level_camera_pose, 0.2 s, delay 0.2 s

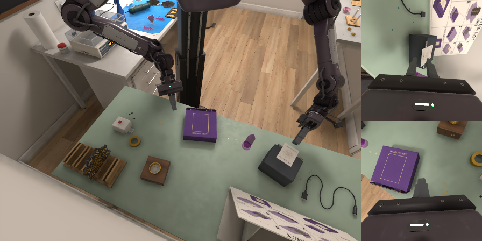R -36 657 532, 19 82 -53, -97 7 -24, 0. L 483 668 355, -58 46 -67, -31 -89 -35, 24. Base. Camera 757, -1 82 57, 100 1 0
R491664383519582447403507476000 L621667339442546433469411465024 B500500500

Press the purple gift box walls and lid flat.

R500665375534582453414505448000
